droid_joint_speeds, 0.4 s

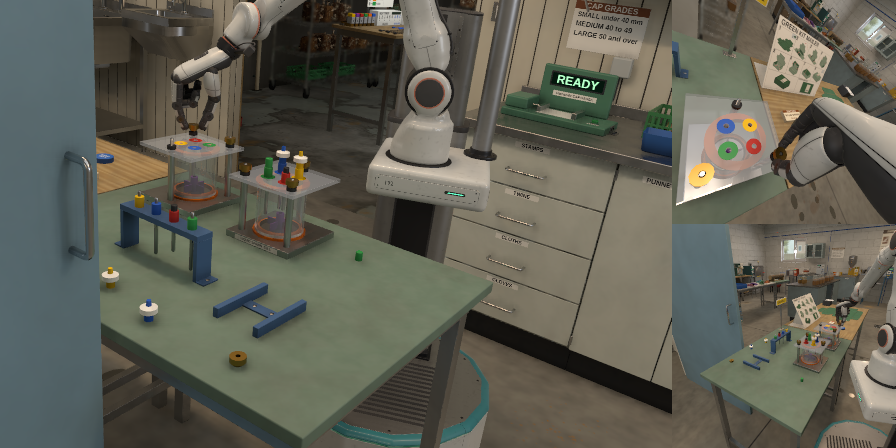R joints 85 12 117 33 22 -60, 173 -569 176, -1 -1 -100, 43 -90 0, 10, tips 21 44 177, 22 88 179, 10 63 99, -14 59 88, -31 57 80. Torso joints 540. Base. Camera 1745 92 611, -92 -16 -37, -21 97 11

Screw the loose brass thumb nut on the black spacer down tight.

[0.00, 0.00, 0.00, 0.00, 0.00, 0.00, 0.88, -0.019, -0.022, 0.002, 0.012, 0.021, 0.002, 0.000, 0.000, 0.000, 0.000, 0.000, 0.000, 0.000, 0.000, 0.000, 0.000, 0.000, 0.000, 0.000]
